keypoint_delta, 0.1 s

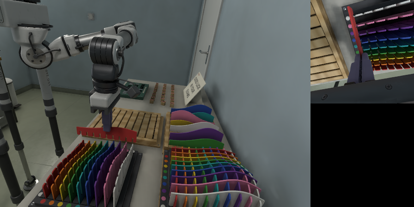R -118 300 440, 0 100 0, -10 0 -99, 2. Base. Camera 397, 4 43 90, 100 -10 0

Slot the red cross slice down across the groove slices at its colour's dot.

R499518500499500495500500504 B500500500
